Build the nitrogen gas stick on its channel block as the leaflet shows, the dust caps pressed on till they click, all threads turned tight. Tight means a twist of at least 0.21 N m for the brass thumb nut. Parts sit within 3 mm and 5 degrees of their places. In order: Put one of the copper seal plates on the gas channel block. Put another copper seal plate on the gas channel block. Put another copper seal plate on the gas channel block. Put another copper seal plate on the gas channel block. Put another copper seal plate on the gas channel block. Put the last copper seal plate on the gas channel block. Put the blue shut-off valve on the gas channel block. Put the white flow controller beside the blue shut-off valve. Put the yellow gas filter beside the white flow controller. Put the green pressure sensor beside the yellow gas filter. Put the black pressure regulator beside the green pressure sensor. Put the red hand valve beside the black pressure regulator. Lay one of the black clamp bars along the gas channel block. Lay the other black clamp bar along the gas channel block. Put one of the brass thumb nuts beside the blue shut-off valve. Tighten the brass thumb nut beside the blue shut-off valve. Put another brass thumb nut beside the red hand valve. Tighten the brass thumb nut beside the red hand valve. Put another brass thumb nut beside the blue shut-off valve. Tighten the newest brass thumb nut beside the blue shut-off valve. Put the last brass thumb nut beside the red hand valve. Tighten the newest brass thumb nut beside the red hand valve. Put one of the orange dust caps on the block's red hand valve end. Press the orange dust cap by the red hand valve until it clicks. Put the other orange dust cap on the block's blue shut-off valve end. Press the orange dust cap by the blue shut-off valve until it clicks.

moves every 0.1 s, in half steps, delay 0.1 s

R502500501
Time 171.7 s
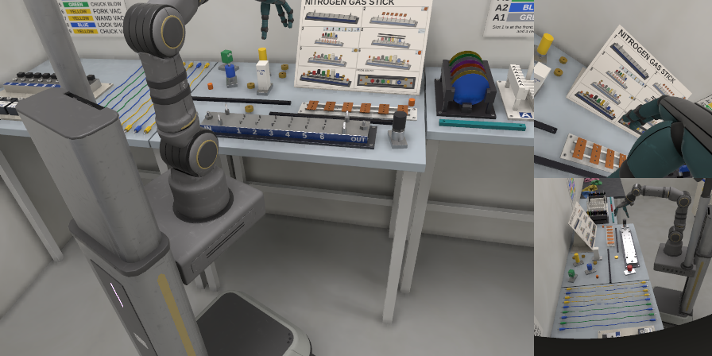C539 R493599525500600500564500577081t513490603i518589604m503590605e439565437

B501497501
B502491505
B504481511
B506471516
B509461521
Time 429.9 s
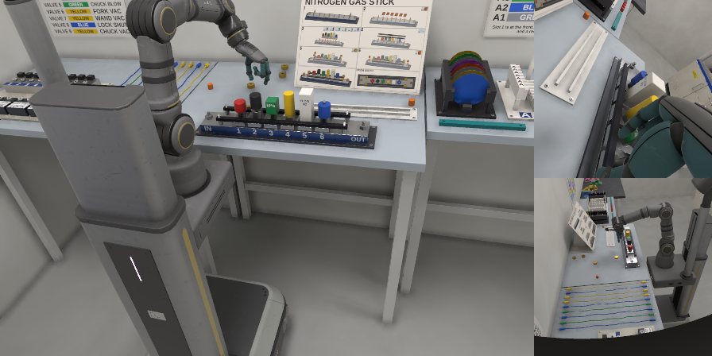C539 R477639540496600503583506444026t512513604i513566605m505537562e427572479

R521552660499422497500
R534550659501422496500
R546550658501424496500
R556550655502424497500
R560550652502424497500
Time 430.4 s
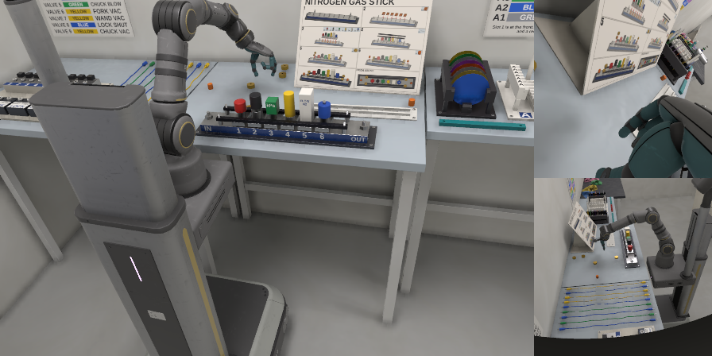C539 R482650573497600499600503495026t512512604i512566605m505537563e435579498

R564550650503422495500
R561548646503424495500
R556544629503434495500
R545536602504448498500
R530522563504468498500
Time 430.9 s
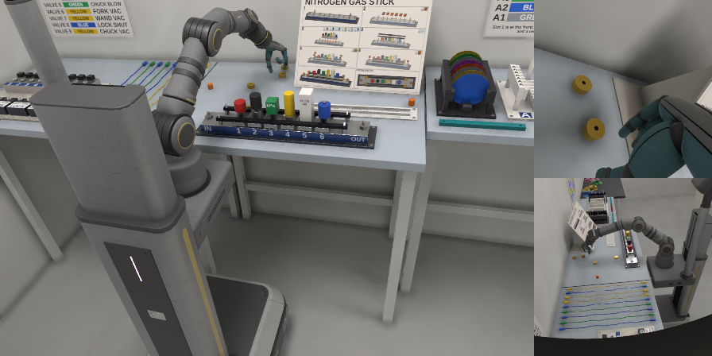C539 R494660605500600498587501549026t512512604i512566605m505537563e448600517

R518510531
R509502508503494499500
R504500501
hold
hold
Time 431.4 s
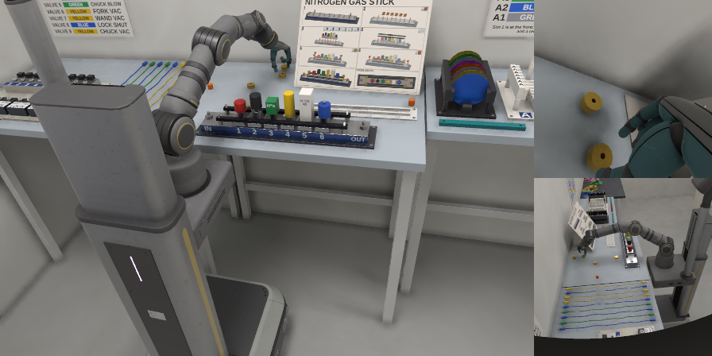C539 R497661608500600500583500555026t512512604i512566605m505537563e450604519

R501510498
R501522498
R501536498
R501540498
R501532498
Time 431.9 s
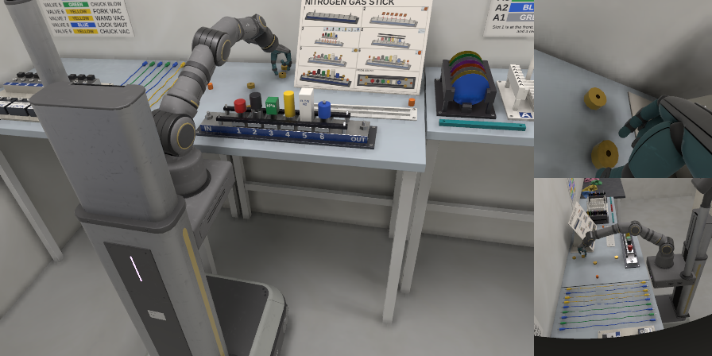C539 R497665608500600500583500555026t512512604i512566605m505537563e450604519

hold
hold
R500500500
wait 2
Rt500506500i500495500
hold
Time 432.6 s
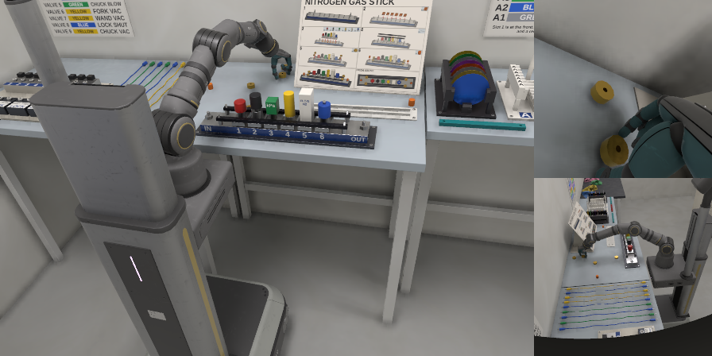C539 R497668608500600500583500555026t512512604i512566605m505537563e450605519

hold
Rt500504500i500496500
Rt500503500i500496500
Rt500503500i500496500
Rt500503500i500496500
Rt500504500i500496500
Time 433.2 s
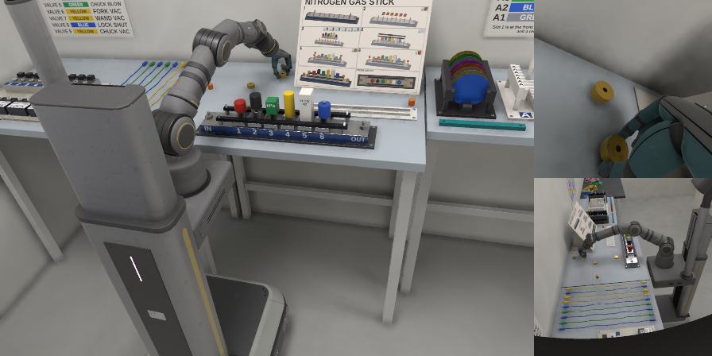C539 R497668608500600500583500555015t513520604i513558605m505537563e450605519

Rt501500500i500499500
Rt501504499i501496499m500500499
Rt500507498i501493498m500500497
hold
R502482501t500508499i501493499m500500497e505498496
R502452501500502500500m500500497e503492492
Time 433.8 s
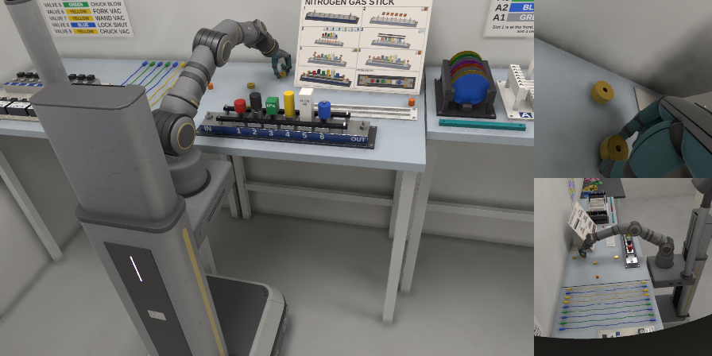C539 R497668608500600500583500555013t512521604i513557605m505537560e450605519

R502412501500504500500e498488492
R500376500500508500500m500500497e492488494
R503356488500510500500
R508350469500510500500
R519370438500510500500t501507498m500500498
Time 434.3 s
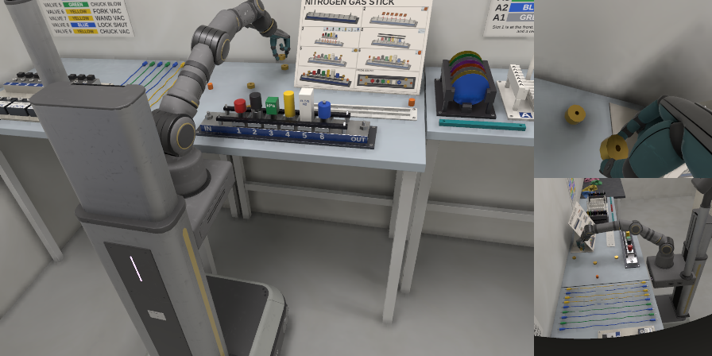C539 R497648608500600500586500552013t512522605i513557605m505537556e449603518

R531402403500510500500
R542440372500510500500
R547472353500510500500m500501498
R548492347500510500500
R550502346497510501500
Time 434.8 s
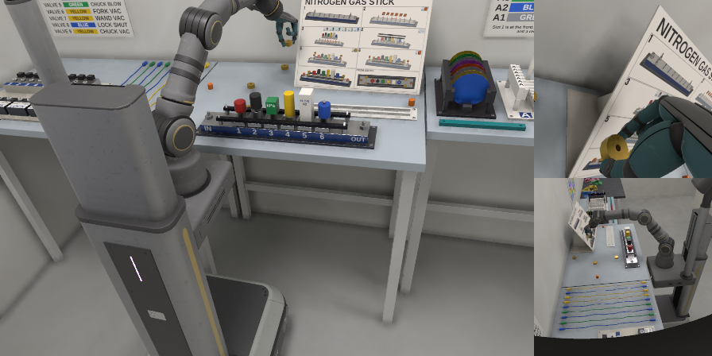C539 R504631586500600501589499546013t513522604i513557605m505537554e448587503

R551504347497512501500
R551504347497512501500
R551504347499512502500
R548504347499510502500
R548504347499510502500
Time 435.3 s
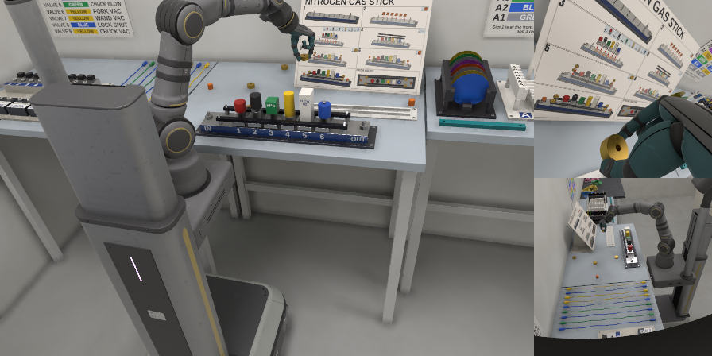C539 R515632554500600500592500538013t513522604i513557605m505538553e441575484

R550504348500510500500
R550504348500510500500
R550502348498510499500
R550506348498510499500
R550512348497510501500
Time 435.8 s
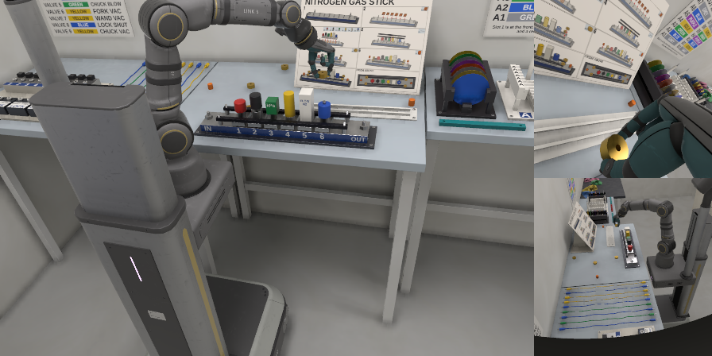C539 R525633522500600500595500532013t513522604i513557605m505538553e434572475

R547530356499510502500
R544556368499510502500
R535578396500510500500
R523588433498508499500
R511572469498506499500
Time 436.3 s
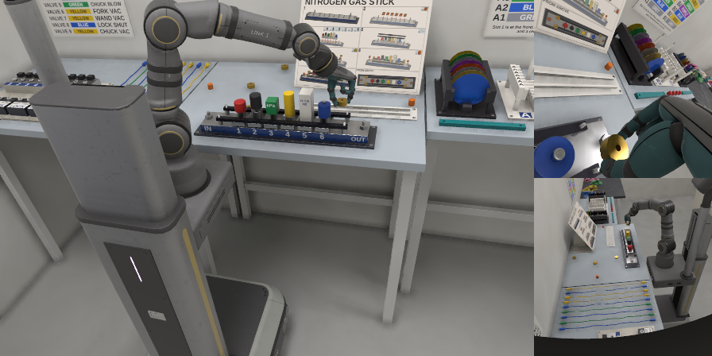C539 R534643495500600500597500525013t513522604i513557605m505538553e435572471

R504544491
hold
hold
hold
R499498502
Rt502506499i500492498
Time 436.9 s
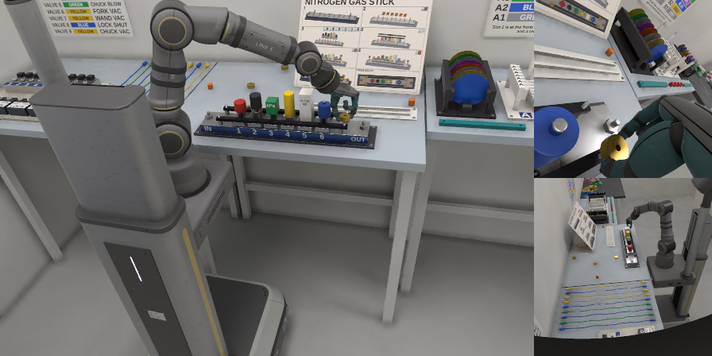C539 R535650492500600499597500523013t513522604i513557605m505538553e439573472

R499502502
R499506502501500498500
R499508502
R499510502
R499510502
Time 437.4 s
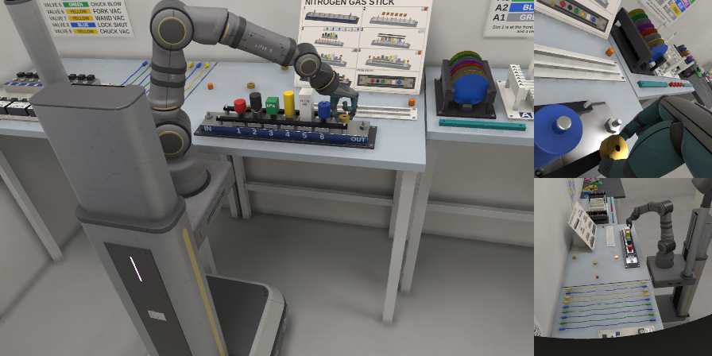C539 R535651492501600500597499523013t514521604i512556605m505538553e439573472

R500512500
hold
Rt500507498
R499500502
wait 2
Rt499505499i501494498
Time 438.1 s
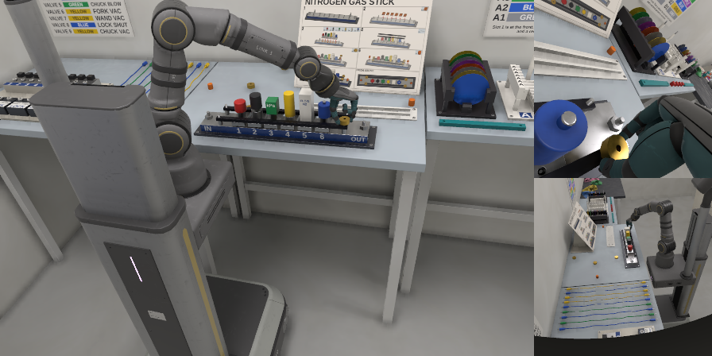C539 R535653492501600500597499523014t514521604i512558605m505538553e439573472

Rt500502500i501498500
Rt500499500i500501500
Rt500499500i500501500
Rt500498500i500501500
Rt500497500i500502500
Rt500494500i500506500m500500501
Rt500494500i500506500m500499505
Rt499495500m500498506
Rm500499506
Rm500500505
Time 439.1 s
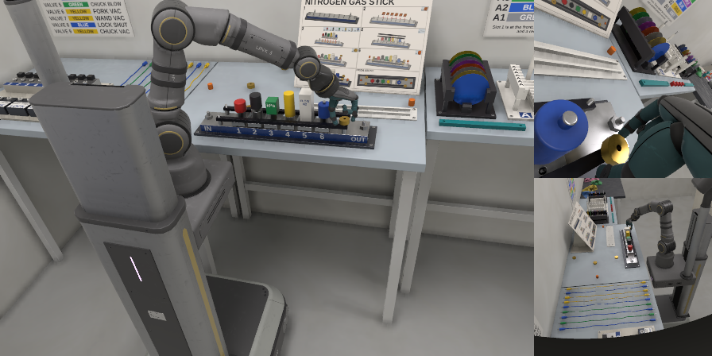C539 R535653492501600500597499523024t513514604i512565605m505537557e439573472

hold
R502500501
R508498503m500500501
R514494507
R521494523501500503500
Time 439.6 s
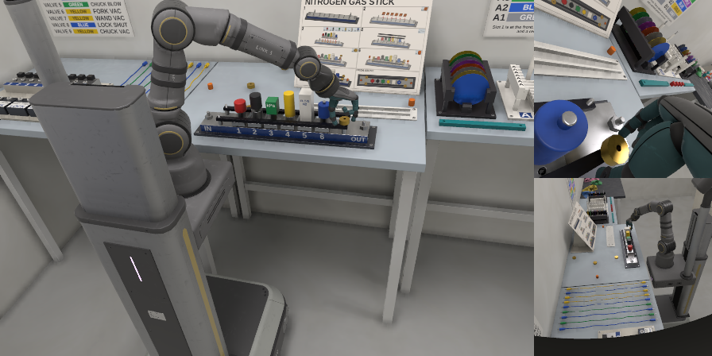C539 R535653492501600500597499523025t513513604i512565605m505536562e440573472

R524496535
R533500537
R543500526e538514504
R551500503t501505500
R551500481t499508500
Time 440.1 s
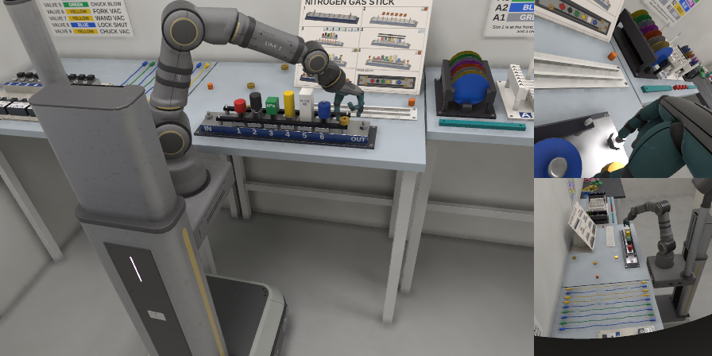C539 R540652498499600500597501523031t513507604i512565605m505536562e445575474

R533500457t497509500
R509500443t493507500
R476500453t493502500
R453500476t496499500
R446500505t500497500
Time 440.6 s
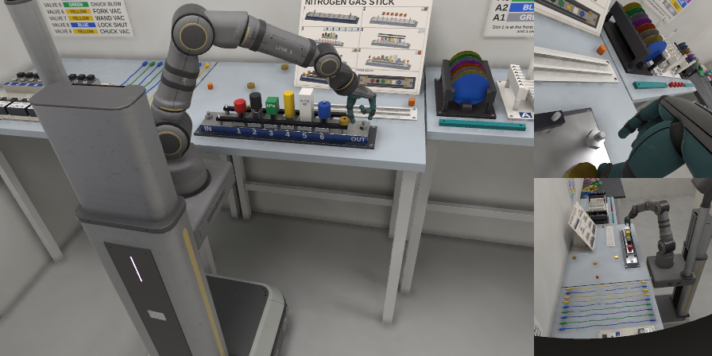C539 R545652491499600500597500523021t512517604i512565605m505536562e448576471

R453500524t501496500
R474500543t503495500
R500500550t505497500
R525500545t506499500
R543500529t506502500
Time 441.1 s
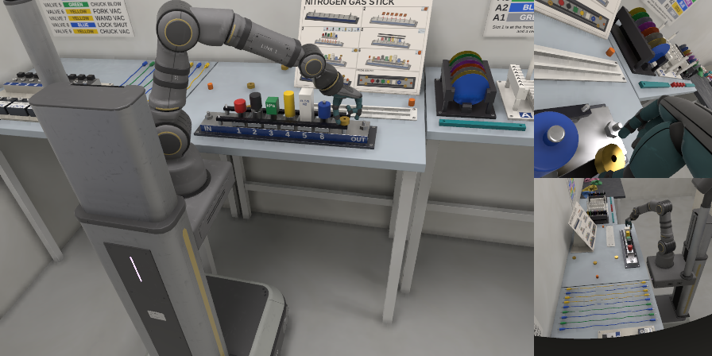C539 R538652495500600500597500523030t510509604i512565605m505536562e443574472

R552500505t504505500
R553500482t501507500
R532500459t498508500
R509500443t495507500
R476502453t493503500
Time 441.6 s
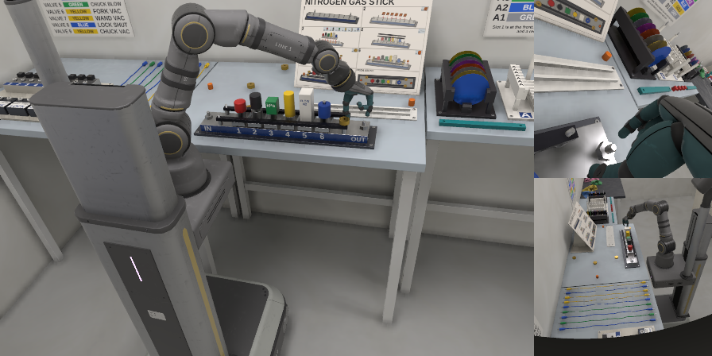C539 R546652495499600500597500523023t520515604i512565605m505536562e449577472

R454502475t492499500
R446502505t494496501
R452502526t497493501
R474500543t500492501
R497500551t504493501
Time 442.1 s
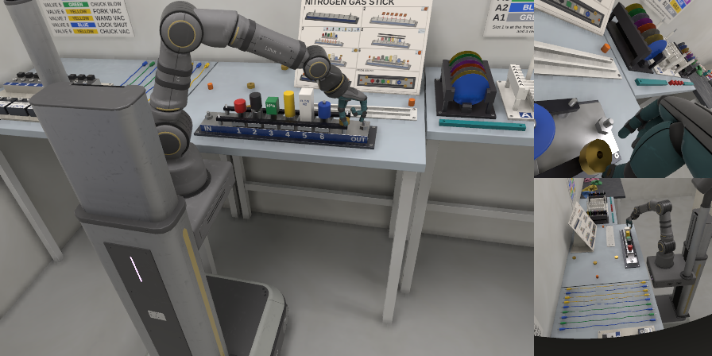C539 R539653491500600500597500523021t507518604i512565605m505536562e443574471

R523500544t506496500
R542500530t507501500
R553500507t506505500
R553500482t504509500
R535500458t499511500
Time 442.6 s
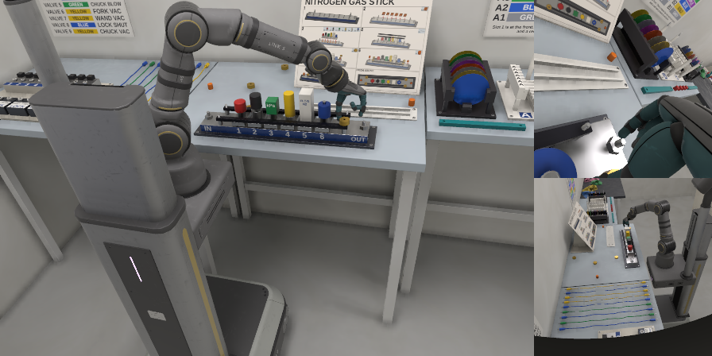C539 R543653498499600500597501523034t517505605i512565605m505536562e448576473

R509500443t495510500
R477502451t493505500
R454502472t492500500
R447502503t493496500
R452502526t496493500
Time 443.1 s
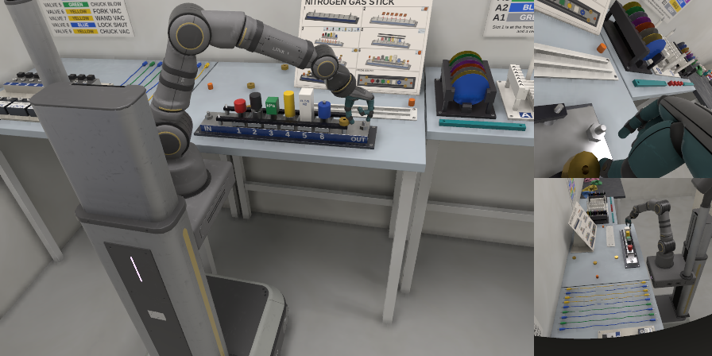C539 R543653490500600500597500523017t514521604i512565605m505536562e447576470

R473500544t499492501
R497500551t503493501
R524500547t506496501
R542500530t508500500
R553500507t507505500
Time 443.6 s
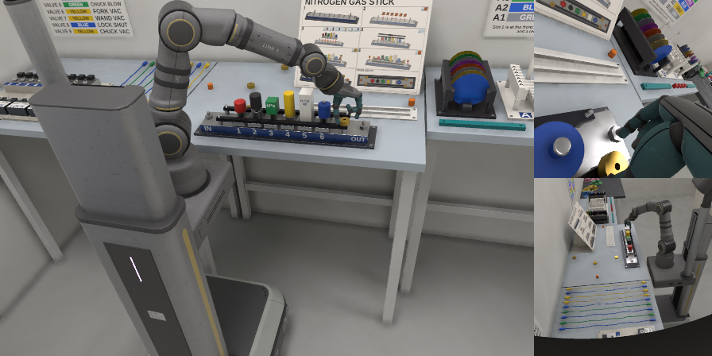C539 R539653497500600500597500523033t509505604i512565605m505536562e445575473

R553500482t504509500
R535500458t500511500
R512500443t495510500
R478502450t493505500
R456502473t492499500
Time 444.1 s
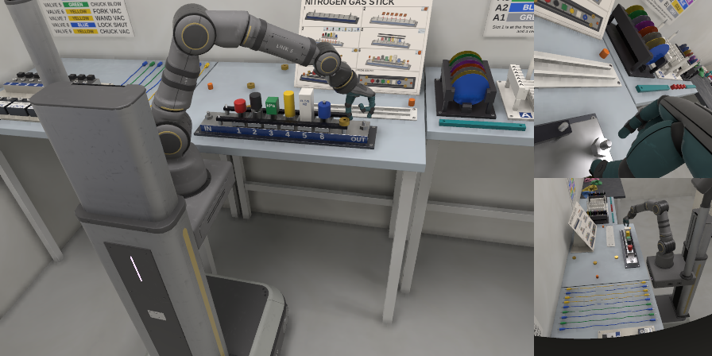C539 R546653493500600500597500523021t520517604i512565605m505536562e449577472

R445500504t493496500
R453500527t496495500
R474500543t499493501
R495500547t503494501
R495502523t506497501
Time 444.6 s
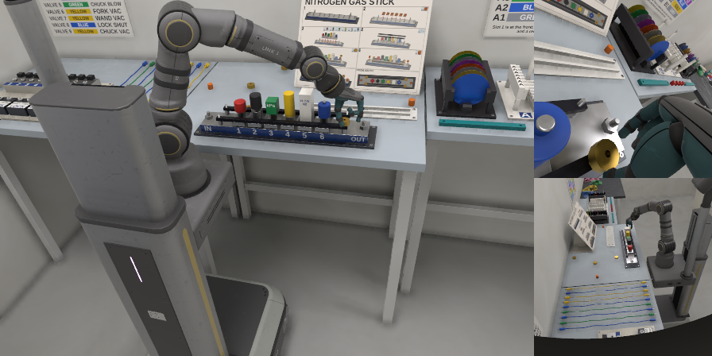C539 R537653493500600500597500523026t506513604i512565605m505536562e442574471

R485504490t508500500
R482502476t507503500
Rt503503500
Rt500502500
hold
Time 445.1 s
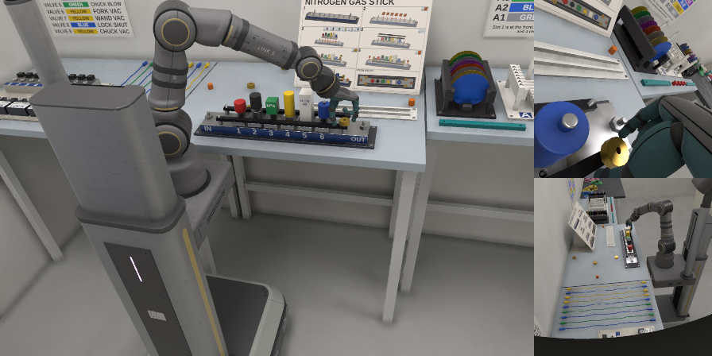C539 R535654493500600500597500523027t514511604i512565605m505536562e440573471

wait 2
R503498507
R509496525
R518498545
R537498549
R555500536e552518505
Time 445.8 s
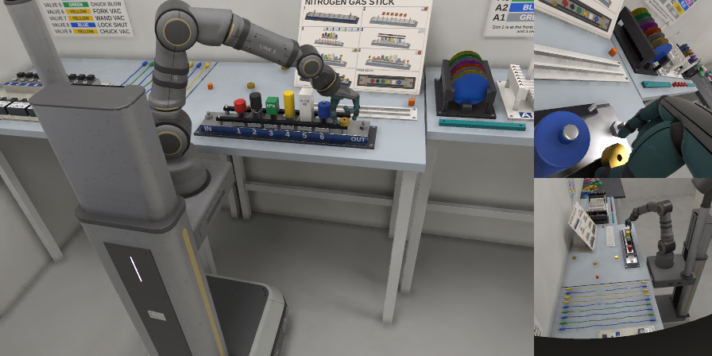C539 R536653495500600500597500523026t513513604i512565605m505536562e442574472

R564500502
R558500471
R531500446
R499500440
R469500453
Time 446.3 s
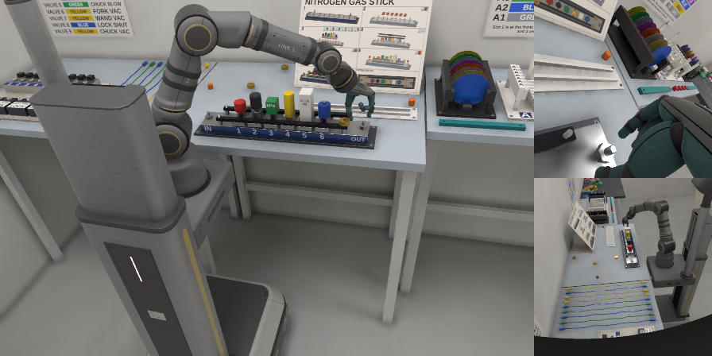C539 R547653496499600500597501523025t513513604i512565605m505536562e451577471

R449500476t499498500
R445500507
R450500525498500499500
R462502525
R473502516500496500500
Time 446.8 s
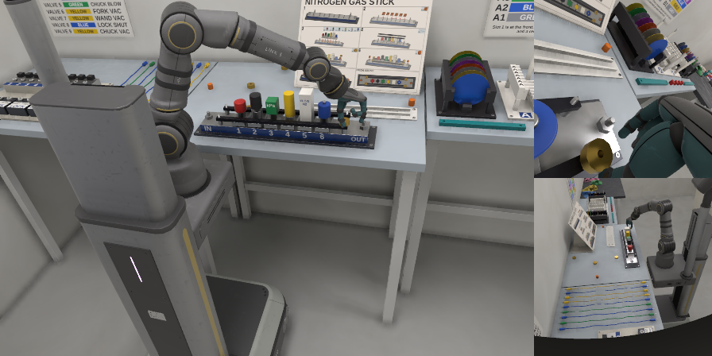C539 R538653491500600500597500523025t510514604i512565605m505536562e443574470

R485502504499472502500t503500501
R493502500499442502500t501500500
R498500499499414502500t500501500
R502498501502396501500e548522446
R503498502503384499500
